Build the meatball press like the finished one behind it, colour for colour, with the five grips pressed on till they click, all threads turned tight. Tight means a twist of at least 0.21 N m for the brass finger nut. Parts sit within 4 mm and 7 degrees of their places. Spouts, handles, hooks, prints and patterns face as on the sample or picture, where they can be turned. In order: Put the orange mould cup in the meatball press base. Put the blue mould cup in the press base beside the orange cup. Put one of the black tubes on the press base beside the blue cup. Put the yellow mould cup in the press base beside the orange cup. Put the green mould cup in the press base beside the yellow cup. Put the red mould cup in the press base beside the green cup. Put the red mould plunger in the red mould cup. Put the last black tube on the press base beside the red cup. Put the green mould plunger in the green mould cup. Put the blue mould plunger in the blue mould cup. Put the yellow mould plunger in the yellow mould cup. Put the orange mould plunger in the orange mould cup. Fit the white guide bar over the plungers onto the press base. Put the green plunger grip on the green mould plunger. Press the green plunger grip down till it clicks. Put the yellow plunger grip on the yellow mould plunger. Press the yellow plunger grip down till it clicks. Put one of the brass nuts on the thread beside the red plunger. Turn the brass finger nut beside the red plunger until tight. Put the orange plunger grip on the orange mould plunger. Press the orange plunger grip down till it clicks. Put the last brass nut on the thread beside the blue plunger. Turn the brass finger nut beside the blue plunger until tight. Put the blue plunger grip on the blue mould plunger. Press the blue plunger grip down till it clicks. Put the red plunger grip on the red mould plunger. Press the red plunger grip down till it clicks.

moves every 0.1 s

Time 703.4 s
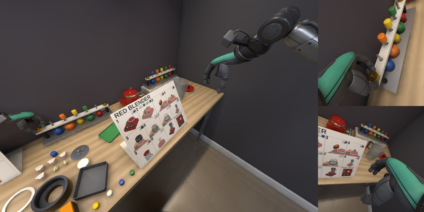C539 R561552344500600500474500597063t515507625i524585625m506585625r490540566l478539559e622540266 L339617340500600500492500400025t516474624i524434625m506434626r490458556l478458551e386563251 E500536

L500498499499478500500t500502500i500497500m500498500
L499498499499470500500t500505500i500495500m500494500r500501502l500501501e489489475
L500498500500465500500t499504500i500495500r501503503
L501499500501464500500i500497500r500501506l501502505
L501499501501466499500r500501504l501501504
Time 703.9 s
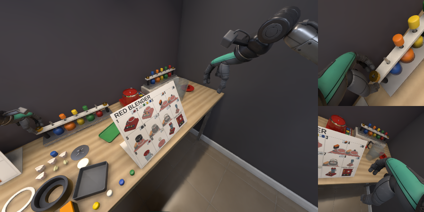C539 R561552344500600500474500597063t515507625i524585625m506585625r490540566l478539559e622540266 L339617340500600500542500409037t516479624i524427625m506427626r490460559l478460553e381558241 E500536

L500499500500469499500
L500499500500471500500r500500502l500500502
L500500500500472500500r500500502
L500500500500472500500r500500502l500500502
L501500500500472500500r500500502
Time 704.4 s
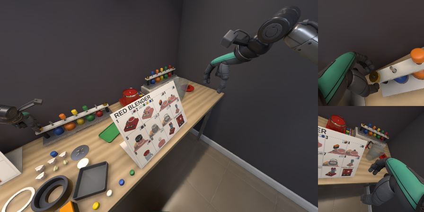C539 R561552344500600500474500597063t515507625i524585625m506585625r490540566l478539559e622540266 L339617340500600500580500440037t515479624i524427625m506427626r490460563l478461557e382560243 E500536

L501499501500471500500r500500502l501500502
L500499501500471500500r500500502
L500500500500470499500
L500501500500470499500l500500501
L501501500499470500500
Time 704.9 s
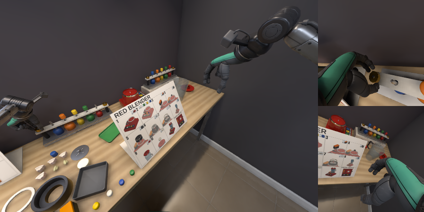C539 R561552344500600500474500597063t515507625i524585625m506585625r490540566l478539559e622540266 L339616340500600501599500487037t515479624i524427625m506427626r490460566l479461559e388566254 E500536

L501501500499471500500
L501502500499475500500
L501502500500481500500
L501501500500489500500
hold
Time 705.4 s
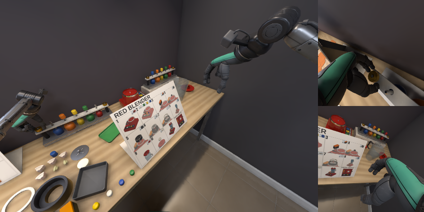C539 R561552344500600500474500597063t515507625i524585625m506585625r490540566l478539559e622540266 L339617340500600501597500525037t515479624i524427625m506427626r490460566l478461559e396566266 E500536

hold
hold
L500500500
Lt500495500i500505500m500506500
hold
Lt500495500i500505500m500506500
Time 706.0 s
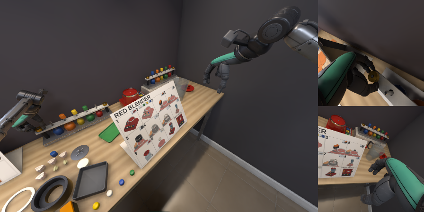C539 R561552344500600500474500597063t515507625i524585625m506585625r490540566l478539559e622540266 L339617340500600500597500525030t515476624i524431625m506431626r490460566l478461559e396566267 E500536

Lt500496500i500505500m500504500
Lt499500500i499500500m500501499
Lt500495499i499501500m500503499r500500499l501500499
Lt500490498i499503499m500505498r500500497l501500497
Lt501488497i500505499m500506498
L500500500500504500500t501491498m500504499r500500497l501500497
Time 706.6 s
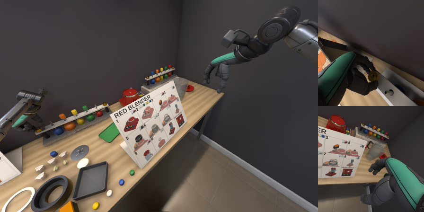C539 R561552344500600500474500597063t515507625i524585625m506585625r490540566l478539559e622540266 L339617340500600500597500525024t515473624i524434625m506434625r490460563l479461557e396566267 E500536

L500499500500510500500t501490497m500505498r500500497
L499499499500517500500l500500498
L499499500500524500500t500488497i499507498m500507498r500500497l500500498
L499499500500529501500l500500498e481496468
L499499500500531500500t500486496i499507498m500507498r500499497l500499498
